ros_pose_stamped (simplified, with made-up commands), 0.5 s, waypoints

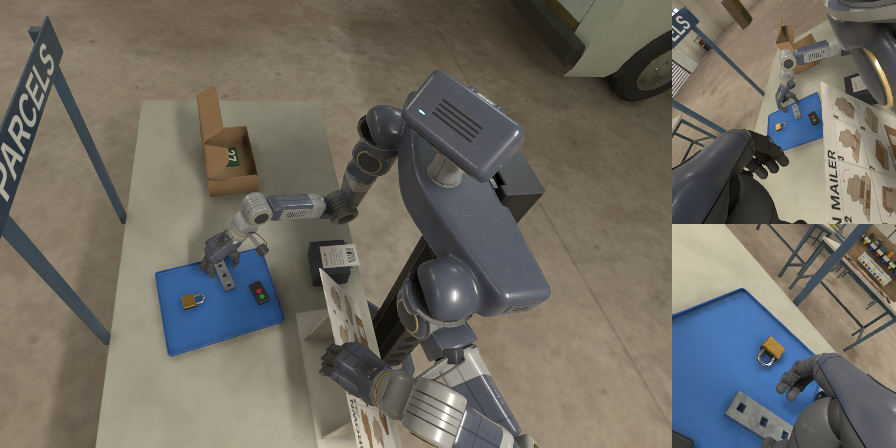R 483 -125 58, 0 0 -100, 95 32 0, 48, tips 15 15 125, 24 78 126, 6 78 125, -10 40 67, -22 39 59. L 240 303 378, 0 0 -100, -50 86 0, 61, tips 15 -9 124, 21 -85 125, 4 -85 125, -13 -85 122, -27 -87 109. Base. Camera 418 474 1117, -22 -55 -80, -97 18 15
right_pose: {position: {x: 0.4830, y: -0.1252, z: 0.0578}, orientation: {x: -0.581, y: -0.814, z: -0.001, w: 0.002}}
right_gripper: {position: 0.0480}
right_thumb: {thumb_x: 0.0148, thumb_y: 0.0151, thumb_z: 0.1247}
right_index: {index_x: 0.0239, index_y: 0.0781, index_z: 0.1255}
right_middle: {middle_x: 0.0063, middle_y: 0.0782, middle_z: 0.1253}
right_ring: {ring_x: -0.0100, ring_y: 0.0401, ring_z: 0.0666}
right_little: {little_x: -0.0217, little_y: 0.0391, little_z: 0.0594}
left_pose: {position: {x: 0.2401, y: 0.3031, z: 0.3782}, orientation: {x: 0.260, y: -0.966, z: 0.000, w: 0.001}}
left_gripper: {position: 0.0606}
left_thumb: {thumb_x: 0.0147, thumb_y: -0.0090, thumb_z: 0.1241}
left_index: {index_x: 0.0212, index_y: -0.0845, index_z: 0.1254}
left_middle: {middle_x: 0.0041, middle_y: -0.0847, middle_z: 0.1250}
left_ring: {ring_x: -0.0127, ring_y: -0.0848, ring_z: 0.1216}
left_little: {little_x: -0.0274, little_y: -0.0866, little_z: 0.1089}
base: {forward: 0.0000, left: 0.0000, turn_left: 0.000}

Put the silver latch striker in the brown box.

right_pose: {position: {x: 0.4827, y: -0.1270, z: 0.0190}, orientation: {x: -0.582, y: -0.813, z: 0.000, w: -0.002}}
right_gripper: {position: 0.0472}
right_thumb: {thumb_x: 0.0149, thumb_y: 0.0150, thumb_z: 0.1247}
right_index: {index_x: 0.0238, index_y: 0.0782, index_z: 0.1256}
right_ring: {ring_x: -0.0109, ring_y: 0.0401, ring_z: 0.0661}
right_little: {little_x: -0.0216, little_y: 0.0393, little_z: 0.0594}
left_pose: {position: {x: 0.2404, y: 0.3031, z: 0.3781}, orientation: {x: 0.260, y: -0.966, z: -0.001, w: 0.001}}
left_gripper: {position: 0.0608}
left_thumb: {thumb_x: 0.0148, thumb_y: -0.0088, thumb_z: 0.1242}
left_index: {index_x: 0.0212, index_y: -0.0844, index_z: 0.1253}
left_middle: {middle_x: 0.0042, middle_y: -0.0846, middle_z: 0.1250}
left_ring: {ring_x: -0.0127, ring_y: -0.0846, ring_z: 0.1216}
left_little: {little_x: -0.0277, little_y: -0.0874, little_z: 0.1090}
